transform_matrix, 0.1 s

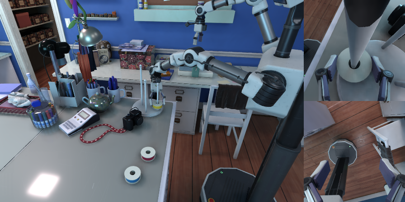R 564 -249 322, 0 0 -100, 0 -100 0, 96. L 613 232 52, -42 57 -71, 81 59 0, 66. Camera 120 1090 684, 45 -72 -53, -85 -53 -1
right matrix: 1.000 0.000 -0.003 0.564 0.000 -1.000 0.000 -0.249 -0.003 0.000 -1.000 0.322; gripper: 0.096
left matrix: -0.417 0.808 -0.416 0.613 0.569 0.589 0.574 0.232 0.709 0.003 -0.705 0.052; gripper: 0.066

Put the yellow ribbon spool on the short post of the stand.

right matrix: 1.000 0.000 -0.002 0.563 0.000 -1.000 0.000 -0.249 -0.002 0.000 -1.000 0.322
left matrix: -0.417 0.809 -0.415 0.613 0.570 0.588 0.574 0.231 0.708 0.003 -0.706 0.045; gripper: 0.076
